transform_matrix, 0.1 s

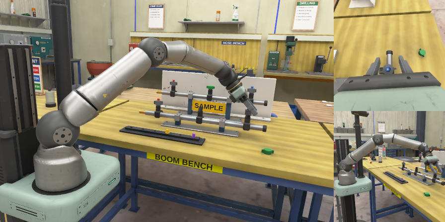R 567 556 121, 67 4 -74, 6 -100 0, 53. Base. Camera 559 -528 372, -32 91 -25, 94 34 4
matrix: 0.736 0.061 0.674 0.567 0.047 -0.998 0.038 0.556 0.675 0.004 -0.737 0.121; gripper: 0.053
base: 0.000 0.000 0.000

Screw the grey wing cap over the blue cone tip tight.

matrix: 0.735 0.061 0.676 0.580 0.047 -0.998 0.040 0.535 0.677 0.002 -0.736 0.121
